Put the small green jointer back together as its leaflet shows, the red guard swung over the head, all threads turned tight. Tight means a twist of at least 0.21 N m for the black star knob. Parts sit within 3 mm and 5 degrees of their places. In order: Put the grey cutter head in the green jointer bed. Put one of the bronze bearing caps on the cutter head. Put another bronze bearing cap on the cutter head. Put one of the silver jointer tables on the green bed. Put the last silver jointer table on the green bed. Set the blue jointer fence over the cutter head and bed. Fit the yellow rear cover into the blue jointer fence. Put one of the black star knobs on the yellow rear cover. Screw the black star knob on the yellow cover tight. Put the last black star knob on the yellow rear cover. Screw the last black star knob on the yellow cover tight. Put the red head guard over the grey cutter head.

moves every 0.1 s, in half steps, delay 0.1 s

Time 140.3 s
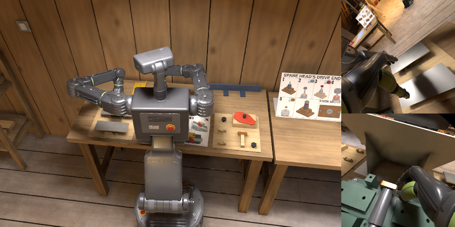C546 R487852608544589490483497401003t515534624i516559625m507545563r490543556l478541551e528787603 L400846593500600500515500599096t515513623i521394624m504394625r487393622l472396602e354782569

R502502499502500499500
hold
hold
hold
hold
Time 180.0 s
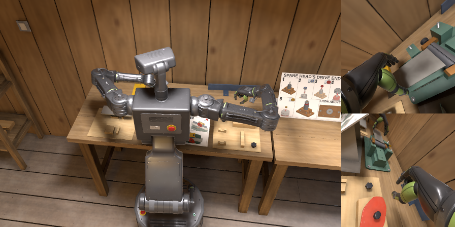C546 R594837594481597518429474565014t515526624i515567625m506543574r490540566l479539559e608782501 L460845625497600500482499402089t515505624i521401625m504401625r487400622l472400605e381786596

L393486499e411476426
L388492492502498499500
L389498483
L390502474499500498500
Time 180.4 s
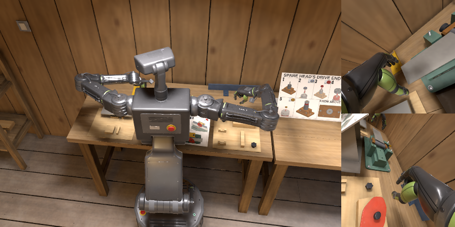C546 R593837594481597518429474565014t515526624i515567625m506543574r490540566l479539559e608782501 L436842625498600500484500401089t515505624i521401625m504401625r487400622l472400605e362782580

L392506467
L395510462500498500500
L399516456
L403522450499498498500
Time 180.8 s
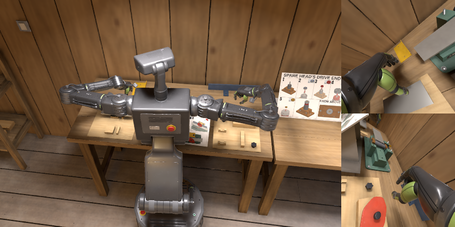C546 R593837594481597518429474565014t515526624i515567625m506543574r490540566l479539559e609782501 L413844617499600500485500401089t515505624i521401625m504401625r487400622l472400605e348782554

L415528452
L429534458500498500500
L448536468500498500500
L466530478
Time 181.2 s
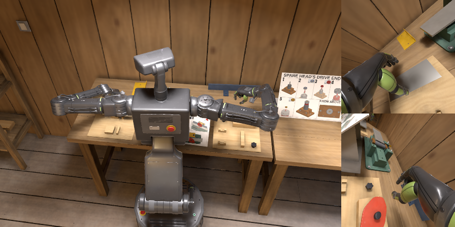C546 R593837594481597518429474565014t515526624i515567625m506543574r490540566l479539559e609782501 L396851607499600500486500401089t515505624i521401625m504401625r487400622l472400605e344780530

L483520489
L492508496
hold
L500500500
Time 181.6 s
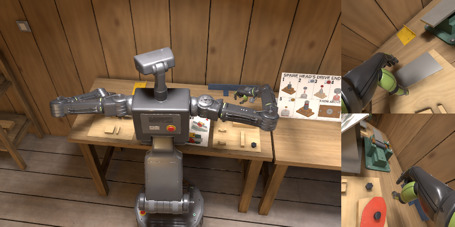C546 R593837594481597518429474565014t515526624i515567625m506543574r490540566l479539559e609782501 L392855605500600500486500401089t515505624i521401625m504401625r487400622l472400605e344779525

hold
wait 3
L499498504
hold
hold
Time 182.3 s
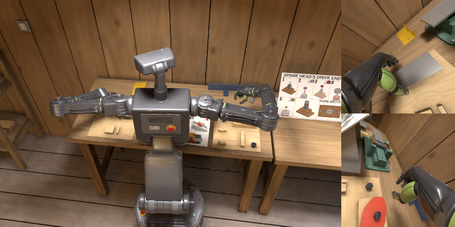C546 R593837594481597518429474565014t515526624i515567625m506543574r490540566l479539559e609782501 L393855606500600500486500401089t515505624i521401625m504401625r487400622l472400605e344779526

L500500500
hold
L500502500t500503500i500497500m500496500r500497500l500498499
L500514500
L500530500t500503500i500497500m500497500
L500542500
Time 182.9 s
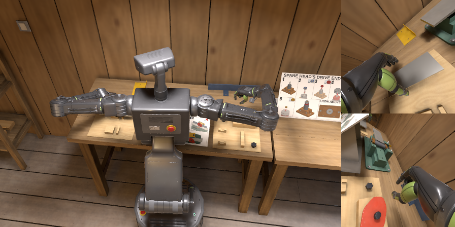C546 R593837594481597518429474565014t515526624i515567625m506543574r490540566l479539559e608782501 L393856606500600500486500401094t515508624i521399625m504398625r487398622l472399604e344779527

L500548500
L499544498
L499536498
L500520500
